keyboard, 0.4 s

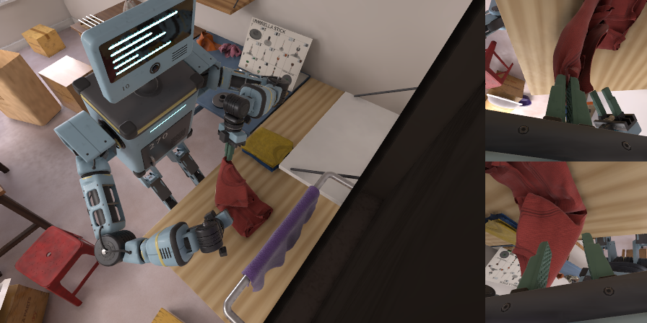R -118 917 412, 5 75 66, -85 38 -37, 40. L -86 821 613, -20 91 -35, 62 -16 -77, 4. Base. Camera 1854, -3 81 58, 100 4 0

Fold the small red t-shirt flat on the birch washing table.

R> d6 f1 w12 k7 q3 l3 L> a10 f24 w10 i4 q2 j4 x2
